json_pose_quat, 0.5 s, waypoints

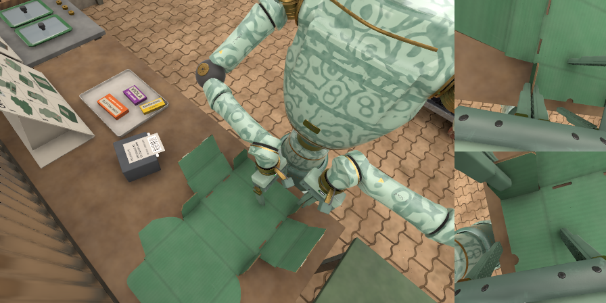R 345 30 22, -7 34 -94, 100 0 -8, 104. L 331 126 58, 22 -14 -96, 0 -99 15, 2. Base. Camera 712 98 773, -42 -31 -85, -68 73 7
{"right": {"position": [0.345, 0.030, 0.022], "rotation": [0.148, -0.701, -0.691, -0.095], "gripper": 0.104}, "left": {"position": [0.331, 0.126, 0.058], "rotation": [0.073, 0.991, 0.008, 0.112], "gripper": 0.002}, "base": [0.000, 0.000, 0.000]}

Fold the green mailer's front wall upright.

{"right": {"position": [0.344, 0.030, 0.021], "rotation": [0.141, -0.700, -0.692, -0.103], "gripper": 0.100}, "left": {"position": [0.358, 0.124, 0.069], "rotation": [0.056, 0.993, 0.018, -0.099], "gripper": 0.000}}
